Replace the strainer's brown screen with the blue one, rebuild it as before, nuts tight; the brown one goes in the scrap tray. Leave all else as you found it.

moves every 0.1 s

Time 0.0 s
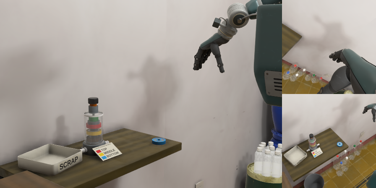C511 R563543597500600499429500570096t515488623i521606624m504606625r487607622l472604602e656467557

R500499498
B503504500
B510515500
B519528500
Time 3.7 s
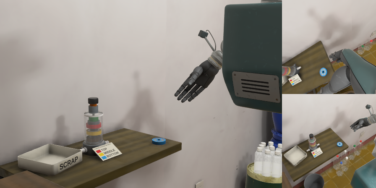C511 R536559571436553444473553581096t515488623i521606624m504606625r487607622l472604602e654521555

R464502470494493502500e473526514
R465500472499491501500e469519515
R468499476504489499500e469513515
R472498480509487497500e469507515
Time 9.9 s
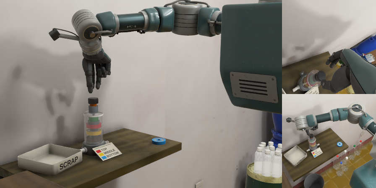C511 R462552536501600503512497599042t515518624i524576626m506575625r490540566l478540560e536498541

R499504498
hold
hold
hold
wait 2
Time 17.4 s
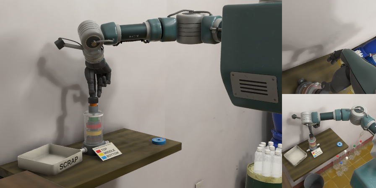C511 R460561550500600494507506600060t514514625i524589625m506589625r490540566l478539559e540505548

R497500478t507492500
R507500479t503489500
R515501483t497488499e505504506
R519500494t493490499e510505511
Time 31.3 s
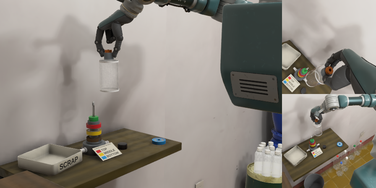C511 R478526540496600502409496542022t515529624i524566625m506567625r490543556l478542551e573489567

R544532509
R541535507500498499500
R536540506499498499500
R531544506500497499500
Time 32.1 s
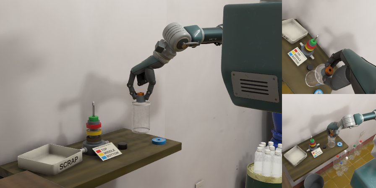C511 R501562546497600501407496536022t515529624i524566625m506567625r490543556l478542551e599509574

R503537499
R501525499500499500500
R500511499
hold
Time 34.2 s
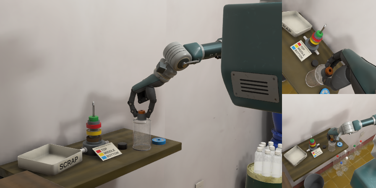C511 R501574546496600501407496535025t515527624i523567625m506567625r490543556l478542551e600517574

R500498498t500499500i500503500m500503500
R500497498t500498500i500503500m500503500
Rt500497500i500503500m500503500
Rt500496500r500499502l500499501
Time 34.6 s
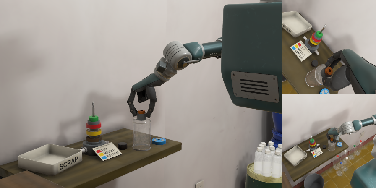C511 R501573545496600501407496535031t515525624i523571625m506571625r490543556l478542551e600516574

R500499499r500498504l500498504
Rr500497505l501497504
Rr500499506l501499505
R500494499t500499500
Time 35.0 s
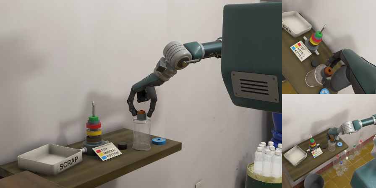C511 R501573546496600501407496535035t515522624i523572625m506572625r490540561l478539555e600516574

R500484498m501500500r500500504l500500502
R499472498500501500500t500497500i500503500m501503500l500500502
R496462497500502500500r500500502
R491464497500507500500r500500502l501500502
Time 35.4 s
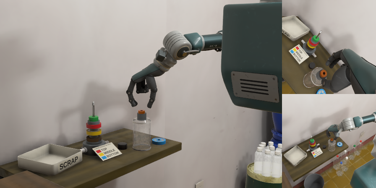C511 R500563545496600501407496537039t515520624i523574625m507574625r490541565l478539558e599511574

R486479495500513500500
R482492494501518500500e467494497
R480497493501520500500l500500501e463494495
R480497493501520500500
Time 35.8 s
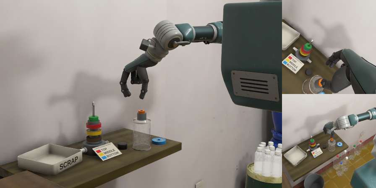C511 R494557544497600502418496557040t515519624i523575625m507575625r490540566l479539559e587508573

R481498493500520500500
R480497494500520500500
R480498494500520500500
R480498493501519500500
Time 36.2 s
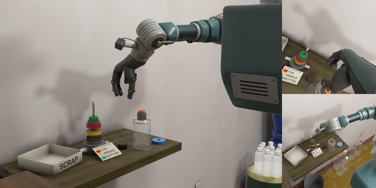C511 R485557542498600502437497578041t515519624i523575625m507575625r490540566l479539560e572507569

R480497493501519500500
R480497493501520500500
R480497494500520500500
R480498494500519500500
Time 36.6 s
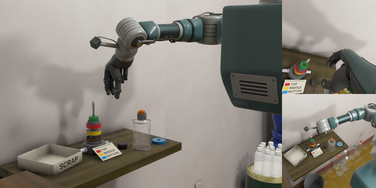C511 R477556539499600503461497592041t515519624i523575625m507575625r490540566l479539560e557507561

R481498494500519500500e470494479
R481498494501520501500e470484476
R480497494501520501500e470479473
R480497494501519500500e471483471
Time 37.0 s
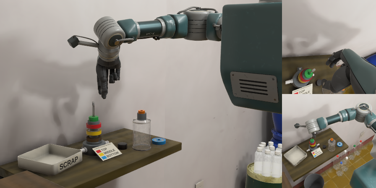C511 R469556537500600504489496599041t515519624i523575625m507575625r490540566l479539560e545501552

R481496494500518500500
R485497495500516500500
R489498496500512501500
R494499497501507501500
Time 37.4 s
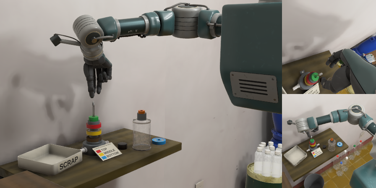C511 R462555536501600503511497599041t515519624i523575625m507575625r490540566l479539560e536500542

hold
hold
hold
hold
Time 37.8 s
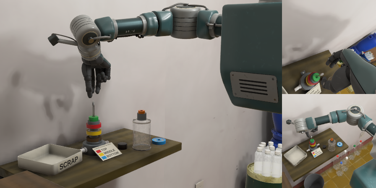C511 R462555535500600504514496599041t515519624i523575625m507575625r490540566l479539560e535500541

hold
R501500500
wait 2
R500499499
hold
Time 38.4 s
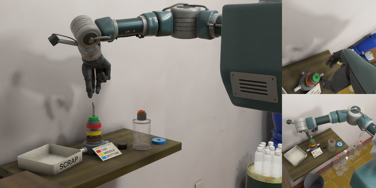C511 R462555536500600504513496599041t515519624i523575625m507575625r490540566l479539560e535500541

R500501499
R501508499
R501517499
R501526498
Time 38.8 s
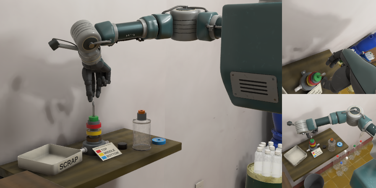C511 R462559536500600504513496599041t515519624i523575625m507575625r490540566l479539560e535502541

R501532498
R501532499e498524500
R501528499e499527499
R501520499e501521500
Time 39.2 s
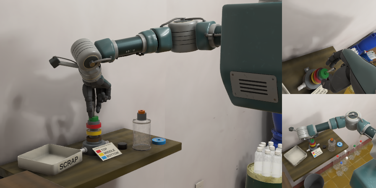C511 R462571535500600504513496599041t515519624i523575625m507575625r490540566l479539560e534511541

R501513499500500500500t500502500i500498500m500497500
R501507499t500508500i500492500m500491500
R501503499t500511500i500488500m500488500
Rt500511500i500489500m500492500
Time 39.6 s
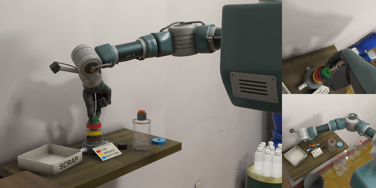C511 R462575536500600504514496599025t515526624i524566626m507566626r490540566l479539560e534514541

Rt500503500i500495500m500497500
Rt502514496i499494498m499493497r500500498l500500499
Rt503530488i498486494m499485493r500500497l501500497
Rt505542479i497479491m499479489
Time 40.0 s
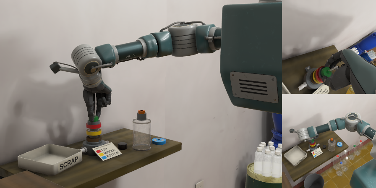C511 R462575535500600504513496599022t514528624i524565625m506565625r490540564l479539558e534514541

Rr500500497
Rt506540480i496478491m498478489r500500497l501500497
hold
R500499499500498500500r500500497
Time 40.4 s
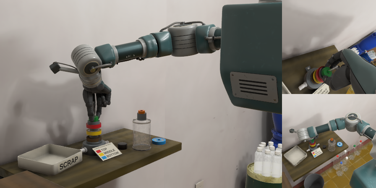C511 R462575535500600504513496599020t515529624i522565625m504564625r490540561l479539555e534514541

R501499499500489499500m500479490r500500497l500500498
R501499499500477499500
R501499499500465500500t504539481r500501497l500500498
R501499499500458500500
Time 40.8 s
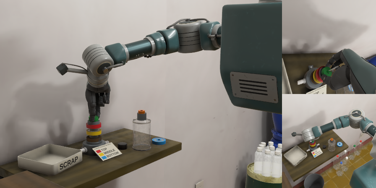C511 R462575535499600504476496597019t519530624i521566625m501561624r490541558l479539553e539511547

R501499499500454500500t499536483i500478492m504484492l500501499
R500499499500454499500t496529488i501482494m505489495r499501498l500501499
R500499499499454499500t495528489
R500500499499453500500t494527489i499484495m502488495r499501499l500501499
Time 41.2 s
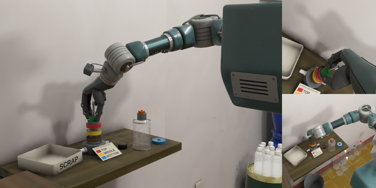C511 R462574536498600502422497562021t515528624i524564625m506564625r490542556l479540551e552508558

R500500498500453500500r500502499
R501500499500454500500t501530488m499485493l500501500
R501500499500459500500t503532487i497484495m499483492l500501500
R500500500499466500500t505535485i497483494m499481491
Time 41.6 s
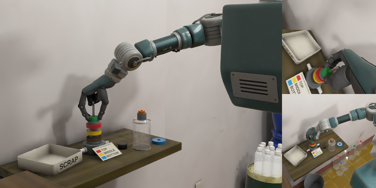C511 R462574535497600501400497505021t512529624i524564625m506565625r490543556l478542551e563506565

R500500500499479500500t505535485i497482494m500480491
Rm500481491
Rt505535485
Rt506534486i496483494m498482492
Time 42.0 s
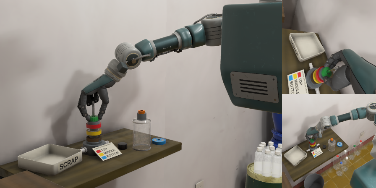C511 R462574536496600499400496493020t512529624i525563625m507565625r490543556l478542551e564507565

Rt504526491i497488496m499486495
R500500499t501509498i499496499m500495499
R500500499501502500500t499500500i501500500m501500500
R500500499501503500500t499499500i501501500m501501500
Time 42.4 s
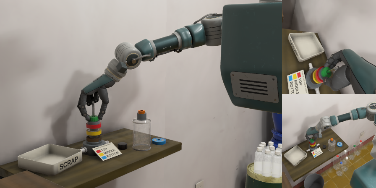C511 R462574536496600500400496494024t513526624i525565626m507566626r490543556l478542551e564507565

R500500498500504500500t499499500i500502500m500502500
R500499498500506500500t499499499m500502499
R500500498500511499500t500496499i499506499m500506499r500499501l500499501e498505499
R500500497500525499500t502490500i499511500m500510500r500499502l500500503
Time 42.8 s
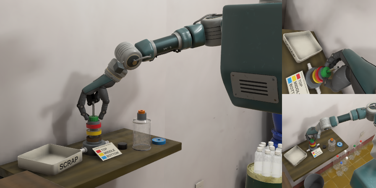C511 R462574536497600500400497507031t512524623i525569625m507570625r490543556l478541551e564507565

R500500497500539500500t502486501i499515500m500514500r500498506l500499504
R499498497501548501500t502484501i499517500m499516500r500499504l501497504
R499499498501551501500t501487500i499513500m499513500r500498507l501498505
R499499498501552500500t501492500r500499505l500500503
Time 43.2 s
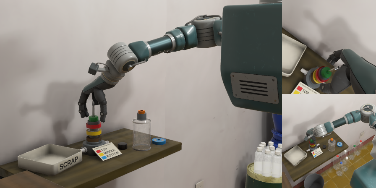C511 R462574536497600502427497568066t514506624i524588625m506588625r490540563l478539557e555508560

R500500498501553500500i500503500m500503500l500501503
R500500498501553500500r500500502l501500502e462516467
R500500498501551500500l501500501
R501500498500540500500l501499501
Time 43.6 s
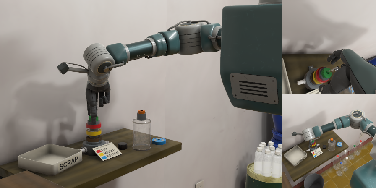C511 R462574536499600503490497599070t515504624i524589625m506589625r490540566l479540559e540513548

R501499498500526500500e483510480
R502500499500513499500
hold
R501500499501500500500
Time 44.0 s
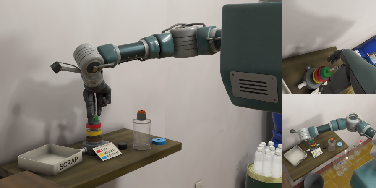C511 R462574535501600503507497600070t515504624i524589625m506589625r490540566l479539560e536516542

hold
hold
R509501516496500500500
R516502532493500500500
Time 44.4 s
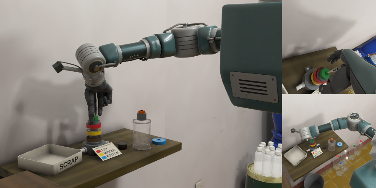C511 R464574539501600501507499600070t515504624i524589625m506589625r490540566l479539560e537515544

R516502536492500501500
R507501528494500501500
R495500521497500500500t502506501
R485500514t505506501
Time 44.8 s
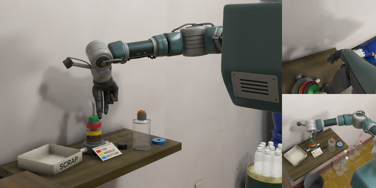C511 R466575551500600493506507600071t510503624i524589625m506589625r490540566l479539560e544515552

R479499503t506505501
R479499492t507502500
R486499482t504500500
R495499477t502498500
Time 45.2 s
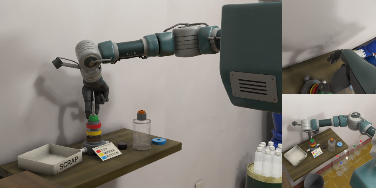C511 R458575547500600493507507600065t519509625i524589625m506589625r490540566l479539560e538515546

R506499478t499496500
R515500483t497495499e506506506
R520500494t495495499
R521500505t493498499
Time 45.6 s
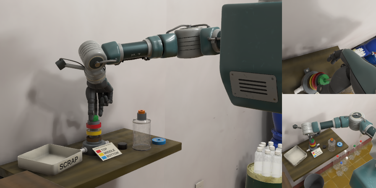C511 R463575542500600493506507600072t520502624i524589625m506589625r490540566l479539560e540517547

R516499515t493501500
R508499522t494503500
R496499523t498505500
R486499518t501505501
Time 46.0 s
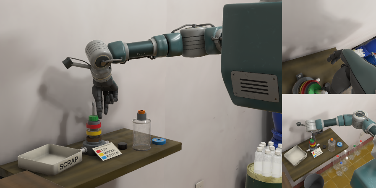C511 R466575550500600493506507600072t509502623i524589625m506589625r490540566l479539560e544516551

R481499505t504505501
R479499493t507503501
R484499483t508500501
R493499477t507496500
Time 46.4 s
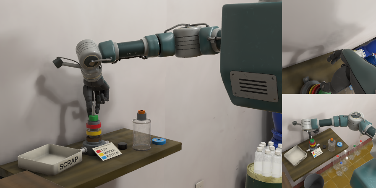C511 R458575548500600493507507600062t516512625i524589625m506589625r490540566l479539560e539516546

R505499476t504493500
R514500480t500492500
R520500492t497492500
R522500503t494495499
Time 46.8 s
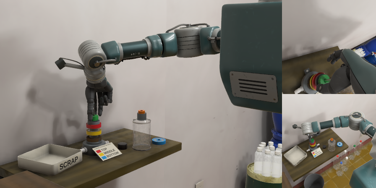C511 R463575542500600493506507600074t521501625i524589625m506589625r490540566l479539560e540516547

R517500514t493498499
R509500521t493503500
R497499522t496505500
R487499518t501506500
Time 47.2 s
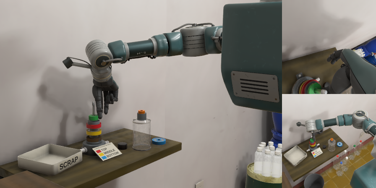C511 R466575550500600493506507600074t509500623i524589625m506589625r490540566l479539560e544515551

R480499507t504506501
R479499495t507505501
R484499483t508501501
R492499476t507497500
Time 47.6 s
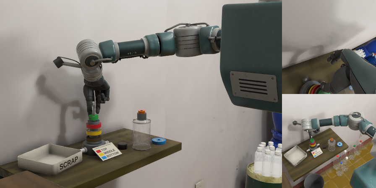C511 R459575549500600493507507600062t516512624i524589625m506589625r490540566l479539560e539515546

R503499475t504493500
R513500479t500491500
R520500491t497493500
R522500502t494495500
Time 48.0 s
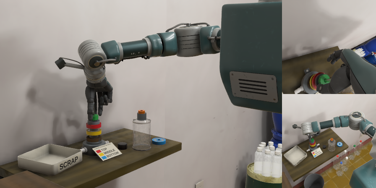C511 R463574542500600493506507600073t520501624i524589625m506589625r490540566l479539560e540515547

R516500514t494498500e515504514
R509500521t494502500
R498499522t496506500
R488499518t500509501
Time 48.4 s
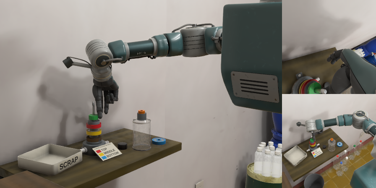C511 R466574550500600493506507600075t509500623i524589625m506589625r490540566l479539560e544516552

R480499507t504508501
R479499496t507505501
R483499485t508500501
R492499478t504499500i500497500m500497500
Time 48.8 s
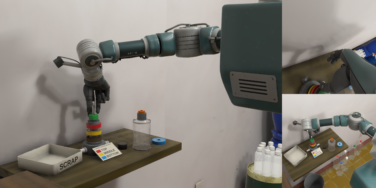C511 R459574549500600493507507600064t517510625i524589625m506589625r490540566l479539560e539516546

R500499479t500501500
R505499484501500501500t497507499i500495500m500496499r500500498l500500498
R506498489502500500500t497514499i499493500m500493499r500500497l500500497
R506498492503500500500t497515498i499493500m500493499r500500497l501500497
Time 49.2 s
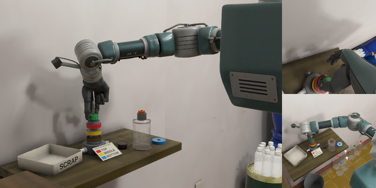C511 R459574543500600494507506600057t520513624i524584625m506584625r490540564l479539558e538516545

R507498493503500500500t496519497i499491499m500491499r500500497l501501497
R509499494503500499500i500492499m500492499r500500497
R510498496503500499500t494515497i500492499m500492499r500500497l500500498
R510498497503499499500t490495501i501500501m500500502r500500504l500499504
